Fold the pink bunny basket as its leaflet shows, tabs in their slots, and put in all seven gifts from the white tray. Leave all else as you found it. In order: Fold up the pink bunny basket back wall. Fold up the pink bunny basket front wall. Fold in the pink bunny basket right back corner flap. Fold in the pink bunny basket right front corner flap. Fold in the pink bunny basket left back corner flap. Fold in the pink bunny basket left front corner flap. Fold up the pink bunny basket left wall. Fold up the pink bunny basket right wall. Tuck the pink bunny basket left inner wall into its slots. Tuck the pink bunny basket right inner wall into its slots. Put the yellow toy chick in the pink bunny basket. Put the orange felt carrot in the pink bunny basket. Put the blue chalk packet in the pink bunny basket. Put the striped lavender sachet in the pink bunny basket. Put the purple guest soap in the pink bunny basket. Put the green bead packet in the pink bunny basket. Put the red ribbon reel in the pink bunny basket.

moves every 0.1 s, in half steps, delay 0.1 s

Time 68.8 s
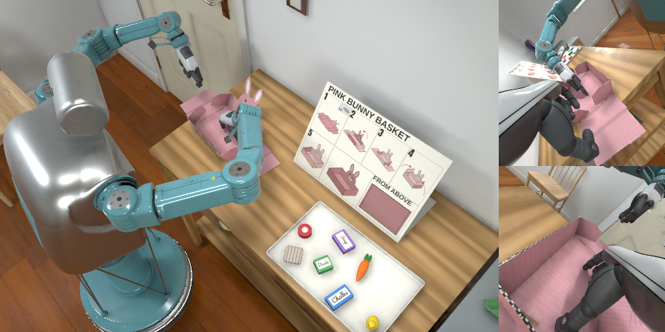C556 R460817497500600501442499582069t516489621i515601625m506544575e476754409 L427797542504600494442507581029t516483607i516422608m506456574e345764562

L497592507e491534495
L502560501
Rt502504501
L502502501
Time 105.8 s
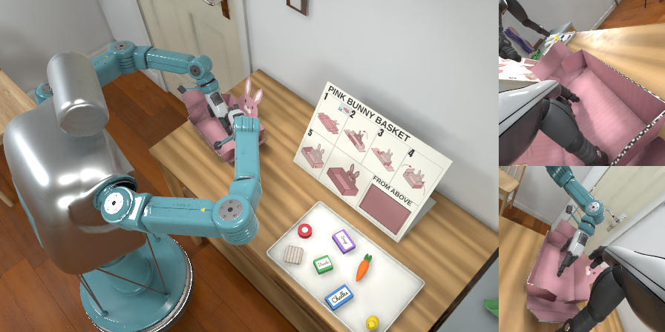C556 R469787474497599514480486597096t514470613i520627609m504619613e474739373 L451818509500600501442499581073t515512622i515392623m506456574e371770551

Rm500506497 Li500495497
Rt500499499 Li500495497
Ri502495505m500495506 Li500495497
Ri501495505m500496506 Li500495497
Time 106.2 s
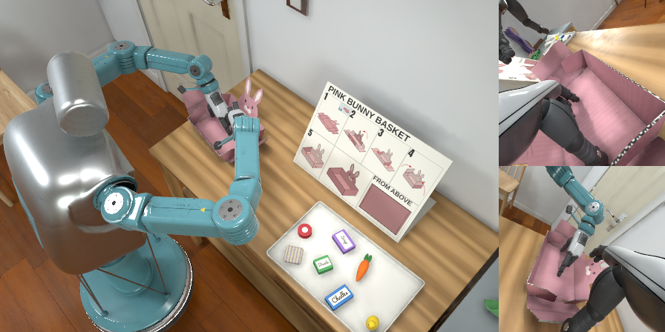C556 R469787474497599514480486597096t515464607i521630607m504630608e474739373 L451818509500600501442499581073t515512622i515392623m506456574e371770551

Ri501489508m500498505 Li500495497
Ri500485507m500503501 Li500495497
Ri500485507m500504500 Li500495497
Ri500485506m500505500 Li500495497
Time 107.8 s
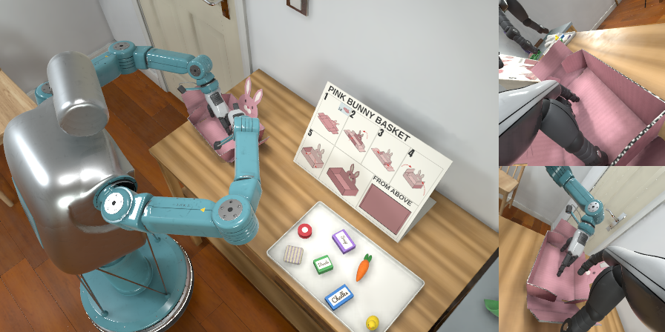C556 R469788474497599514482486597096t515463606i521580625m504648607e474738373 L451818509500600501442499581073t515512622i515392623m506456574e371770551

R492518510500538500500m500504497 Li500495497
R489518511500538500500m500502498 Li500495497
R489516511502538501500 Li500495497
R492516510503538499500 Li500495497
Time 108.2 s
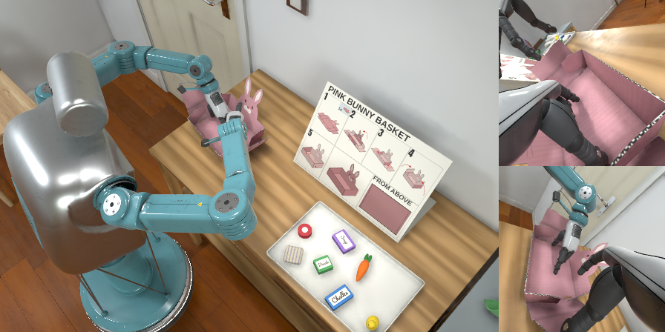C556 R467791475501599514507486599096t515463606i521580625m504653602e473733374 L451818509500600501442499581073t515512622i515392623m506456574e371770551

R494518510503538499500 Li500495497
R493518512502538501500 Li500495497
R491518512500540500500 Li500495497
R492516510501540498500 Li500495497
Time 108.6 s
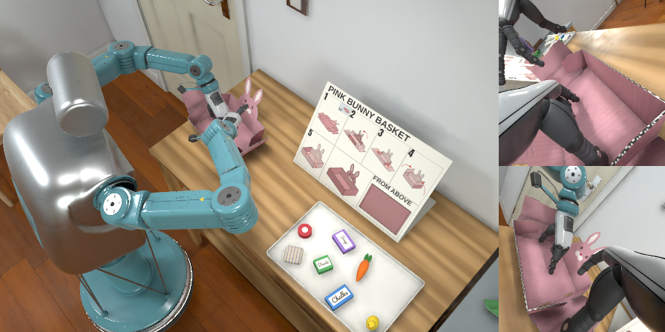C556 R465794478505599514533485593096t515463606i521580625m504653602e474734379 L451818509500600501442499581073t515512622i515392623m506456574e371770551

R492516510503538499500e505502549 Li500495497
R494516510502538501500e502500555 Li500496497
R493518512500538500500e503504559
R491522512500538500500e501508565
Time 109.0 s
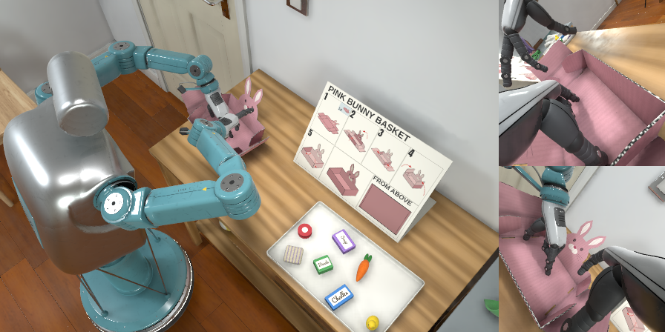C556 R463797479510599513558483580096t515463606i521580625m504653602e476735389 L451818509500600501442499581073t515512622i515392623m506456574e371770551

R491526512501538498500e497510568 Le496504500
R496532511500534500500e495514562
R500542511500522500500e497522546
R509542510499512502500
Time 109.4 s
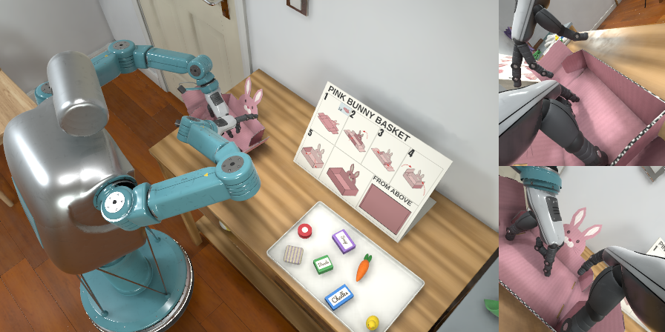C556 R461802482513599511577483561096t515463606i521580625m504653602e475738403 L451818509500600501442499581073t515512622i515393623m506456574e371769551

R520524514499504504500
R527506519496500505500
R529502520493500506500
R524506516492500510500 Li501495497
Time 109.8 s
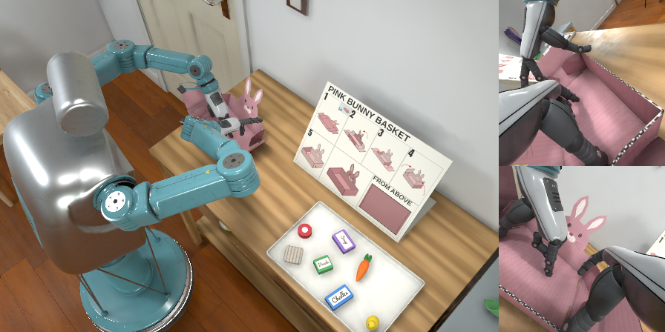C556 R464807484512599508581486557096t515463606i521580625m504653602e475741406 L451818509500600501442499582073t515512622i515393623m506456574e371769551

R515510510493500512500
R507512505492500514500
R504514501490500513500
R504512501491500512500e499496504
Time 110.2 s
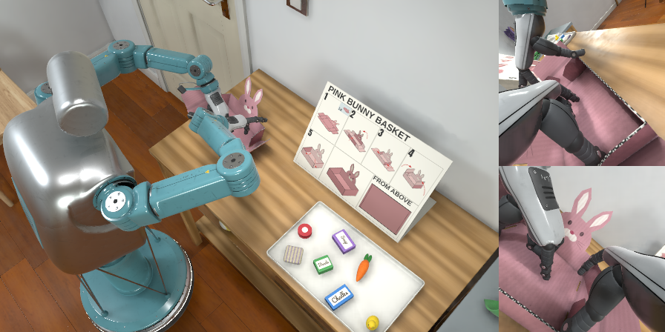C556 R467809486503600502582496558096t515463606i521580625m504653602e475741407 L451818509500600501442499581073t515512622i515392623m506456574e371769551

R504508501
hold
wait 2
Rm500499501
Rm500487512
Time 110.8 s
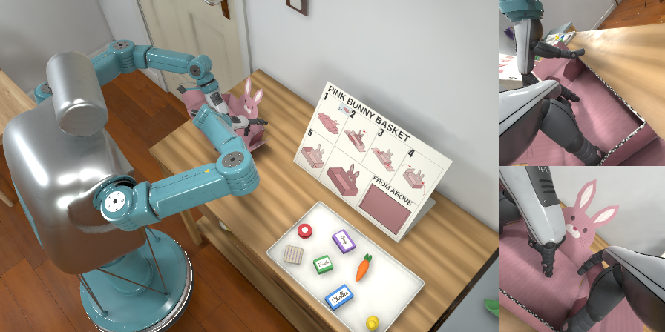C556 R467810486498600498582503558096t515463606i521580625m504653602e475740407 L451818509500600501442499581073t515512622i515392623m506456574e371769551

Rm500486513
Rm500486512 Lt500495501
Rm500485511 Li500495497
Rm500484510 Li500495497
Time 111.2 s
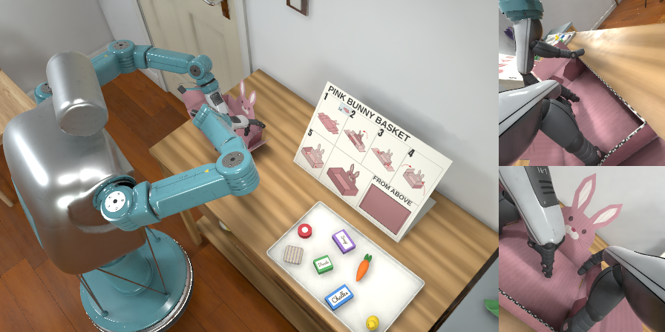C556 R467810486498600499582502558096t515463606i521580625m504640614e475740407 L451818509500600501442499581073t515512622i515392623m506456574e371769551

Rm500484509 Li500495497
Rm500483508 Li500495497
Rm500485506 Li500495497
Rm500490503 Li500495497
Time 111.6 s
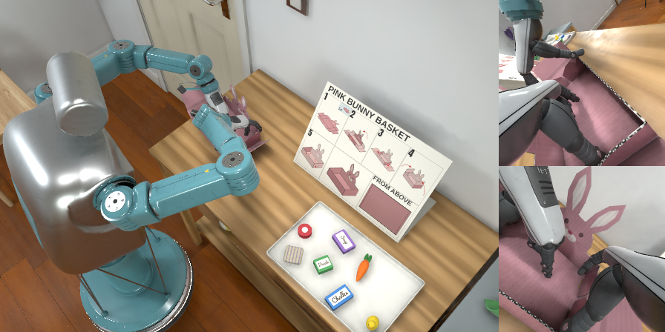C556 R467810486498600499582502558096t515463606i521580625m504625623e475740407 L451818509500600501442499581073t515512622i515392623m506456574e371769551

Li500495497
Li500495497
Rm500503497 Li500495497
Rm500504496 Li500495497
Rm500505495 Li500495497
Rm500503497 Li500495497
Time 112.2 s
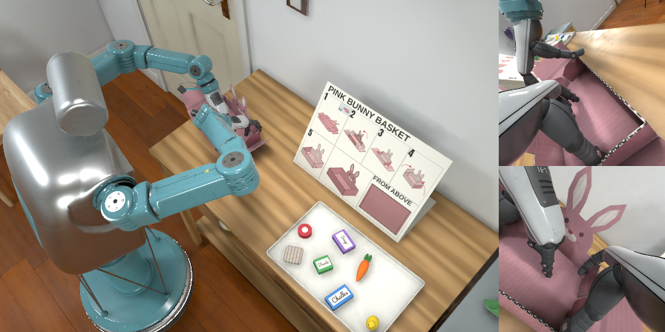C556 R467810486498600498582503558096t515462605i521580625m504625620e475740407 L451818509500600501442499582073t515512622i515392623m506456574e371769551

Rm500499501
Rm500497503
Rm500494505
Rm500494505
